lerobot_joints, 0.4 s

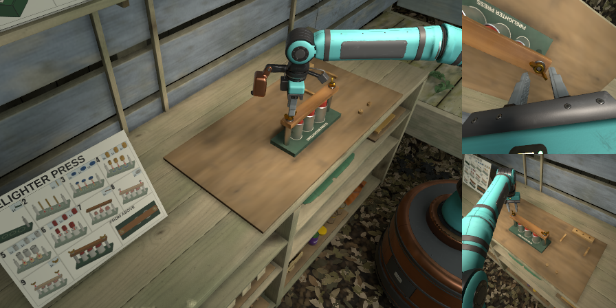R joints -18 14 81 0 84 -5, 769 234 192, 0 1 -100, -39 92 0, 36. Camera 513 1213 960, 31 -64 -70, -90 -44 0
{"j1.pos": -18.2, "j2.pos": 14.3, "j3.pos": 81.0, "j4.pos": 0.2, "j5.pos": 84.2, "j6.pos": -4.7, "grip.pos": 33}

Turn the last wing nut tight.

{"j1.pos": -18.3, "j2.pos": 14.4, "j3.pos": 83.4, "j4.pos": 0.2, "j5.pos": 81.7, "j6.pos": -4.6, "grip.pos": 33}
